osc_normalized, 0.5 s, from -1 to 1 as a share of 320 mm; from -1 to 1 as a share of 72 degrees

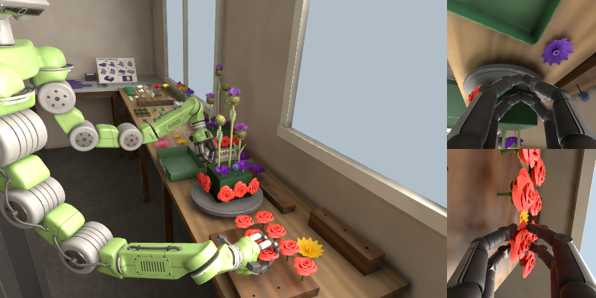R 698 -315 937, 82 39 -41, 37 18 91, 12, tips 19 -13 146, 18 15 146, -18 17 146, -18 -14 146. L 646 252 960, 25 -40 -88, 86 51 1, 0, tips 19 8 146, 18 -5 146, -18 -6 146, -18 7 146. Base. Camera 392 -894 1530, 24 88 -40, 97 -25 4

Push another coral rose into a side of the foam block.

[-0.027, 0.058, 0.206, -0.085, -0.029, 0.102, 1.00, 0.000, -0.003, 0.002, 0.000, 0.000, 0.000, 0.000, 0.000, 0.000, 0.000, 0.000, 0.000, 0.000, 0.000, 0.000, 0.000, 0.000, 0.000, 1.00, 0.000, 0.000, 0.000, 0.000, 0.000, 0.000, 0.000, 0.000, 0.000, 0.000, 0.000, 0.000, 0.000, 0.000, 0.000]
